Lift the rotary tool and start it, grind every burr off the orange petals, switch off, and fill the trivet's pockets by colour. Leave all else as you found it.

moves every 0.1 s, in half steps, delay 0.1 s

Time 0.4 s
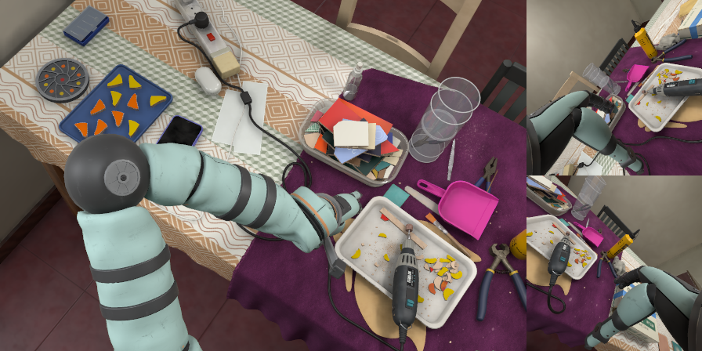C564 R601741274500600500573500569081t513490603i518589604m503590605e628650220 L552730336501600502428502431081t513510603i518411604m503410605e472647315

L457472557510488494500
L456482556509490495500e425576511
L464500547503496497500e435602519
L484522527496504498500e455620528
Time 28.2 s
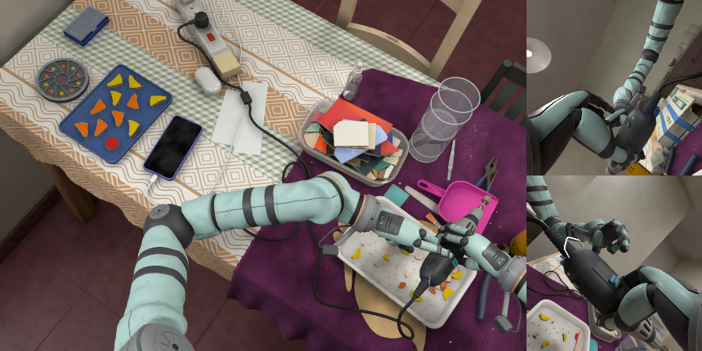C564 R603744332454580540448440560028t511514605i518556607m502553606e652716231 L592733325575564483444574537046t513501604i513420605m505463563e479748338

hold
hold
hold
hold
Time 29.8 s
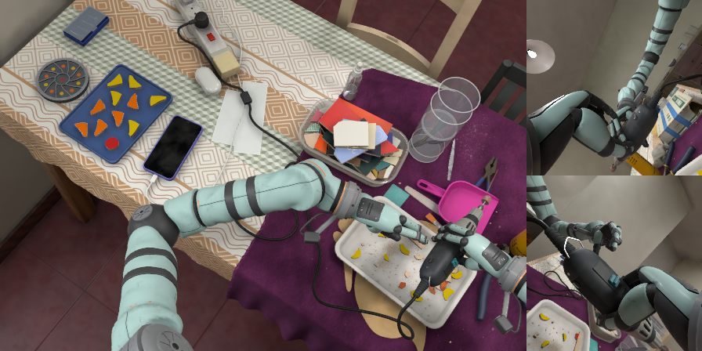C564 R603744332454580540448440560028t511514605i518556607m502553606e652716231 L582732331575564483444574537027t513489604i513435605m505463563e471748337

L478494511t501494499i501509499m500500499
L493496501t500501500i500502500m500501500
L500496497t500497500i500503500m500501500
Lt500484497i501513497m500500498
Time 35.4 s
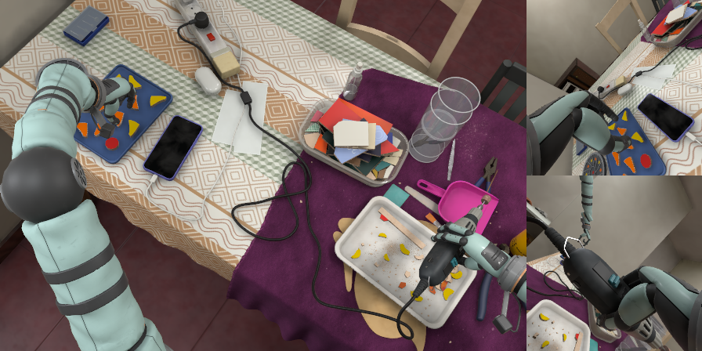C564 R603744332455580540448440560028t511514605i518556607m502553606e652716231 L454744397500600500449500414018t513482604i513439605m505463562e451660318

hold
hold
B499503500
B498511498
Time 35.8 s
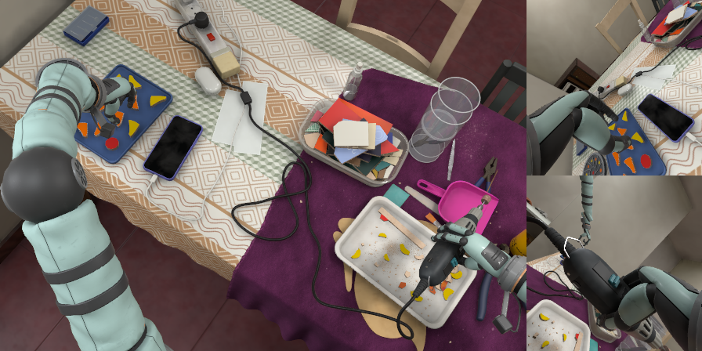C564 R603744332455580540448440560028t511514605i518556607m502553606e651716231 L454744397500600500449500414018t513482604i513439605m505463562e451660318

B496523495
B494534493
B492543492
B491551490
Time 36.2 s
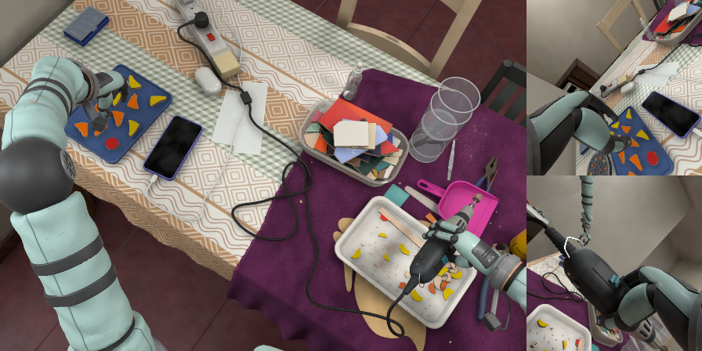C564 R597744334455579540449440561028t511514605i518556607m502553606e643716233 L449743401500600500448500415018t513482604i513439605m505463562e444660322

B490558489
B489562488
B488564487
B488564487
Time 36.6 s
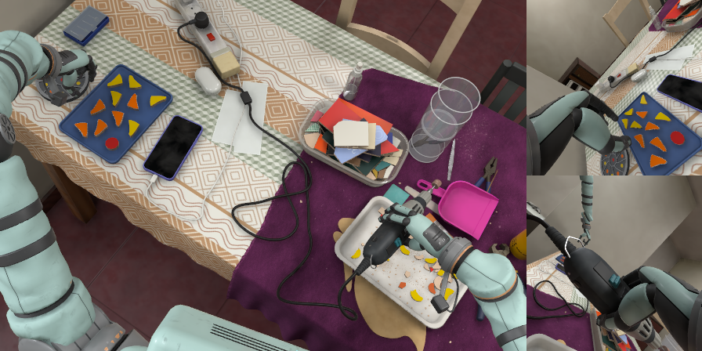C564 R577744342456580542451440563028t511514605i518556607m502553606e621716239 L432744413500600500445500417018t513482604i513439605m505463562e424660334

B489562488
B490558489
B491552490
B492543491
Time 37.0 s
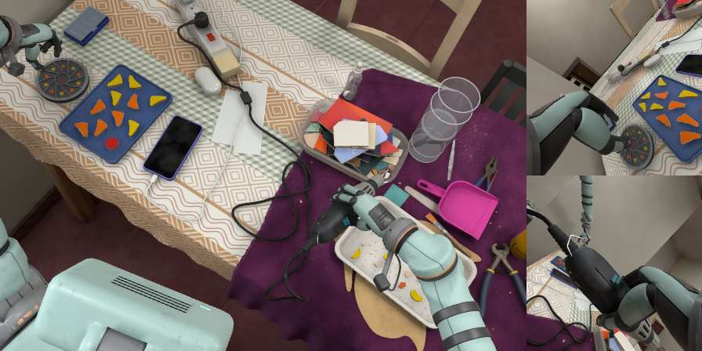C564 R553744352458580543453440565028t511514605i517556607m502553606e591716248 L411744429500600500441500419018t513482604i513439605m505463562e399660352

B494534493
B496524496
B497513498
hold
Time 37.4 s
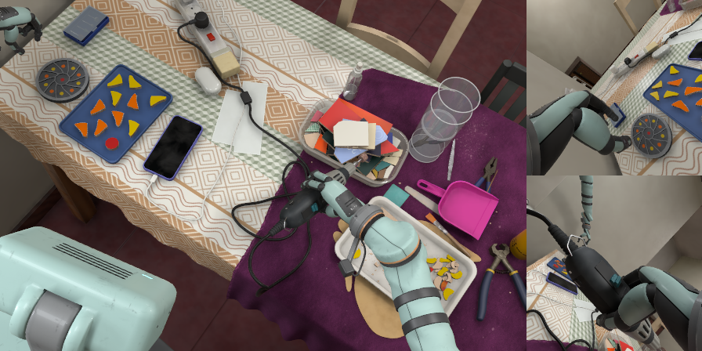C564 R544744356459580544454440566028t511514605i517556607m502553606e582716250 L403744436500600500440500420018t513482604i513439605m505463562e392660357

hold
hold
hold
hold
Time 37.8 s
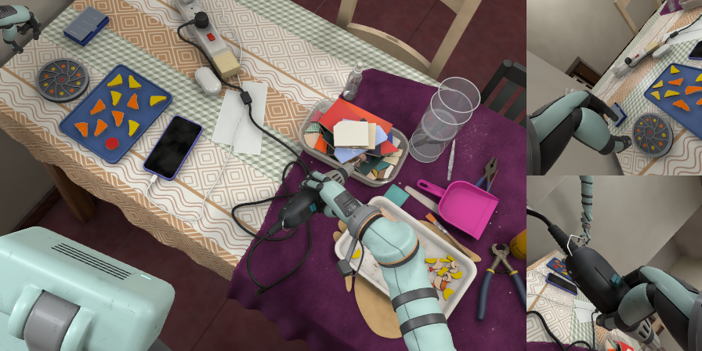C564 R544744356459580544455440566028t511514605i517556607m502553606e581716251 L403744436500600500440500420018t513482604i513439605m505463562e391660358

hold
hold
hold
hold
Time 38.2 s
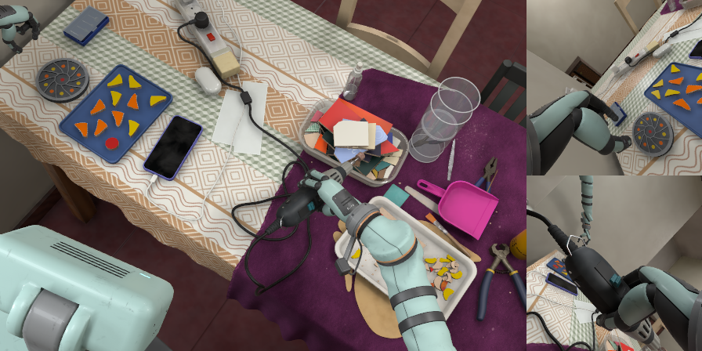C564 R543744356459580544454440566028t511514605i517556607m502553606e581716251 L402744436500600500440500420018t513482604i513439605m505463562e391660358

hold
hold
hold
hold
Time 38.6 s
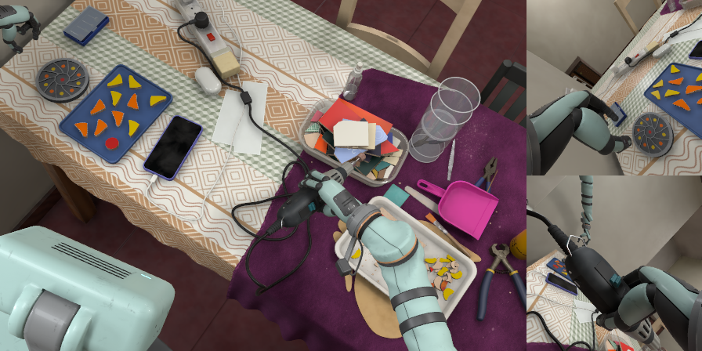C564 R543744356459580544454440566028t511514605i517556607m502553606e581716251 L402744436500600500440500420018t513482604i513439605m505463562e391660358

hold
hold
hold
hold
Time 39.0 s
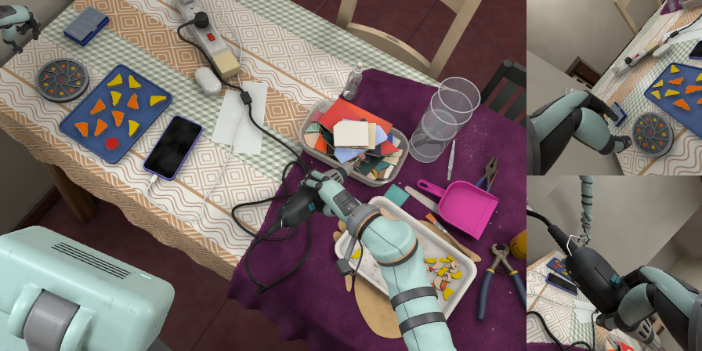C564 R543744356459580544454440566028t511514605i517556607m502553606e581716251 L402744436500600500440500420018t513482604i513439605m505463562e391660358

hold
hold
hold
hold
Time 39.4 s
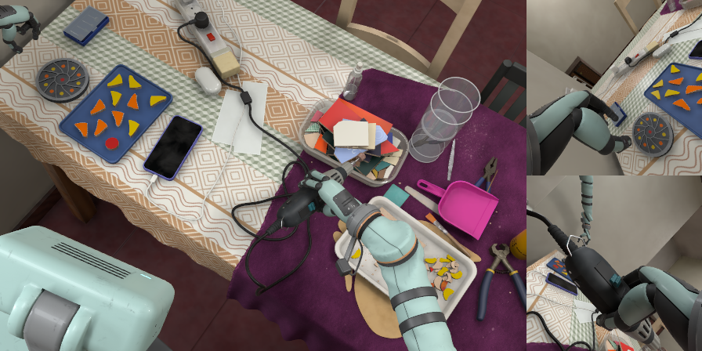C564 R543744356459580544454440566028t511514605i517556607m502553606e581716251 L402744436500600500440500420018t513482604i513439605m505463562e391660358

hold
hold
hold
hold
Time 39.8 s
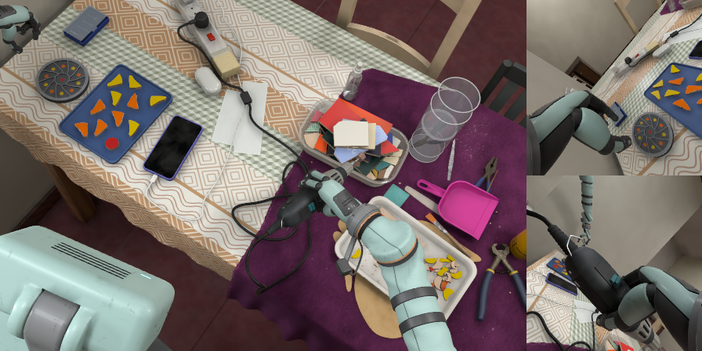C564 R543744356459580544454440566028t511514605i517556607m502553606e581716251 L402744436500600500440500420018t513482604i513439605m505463562e391660358

hold
hold
hold
hold
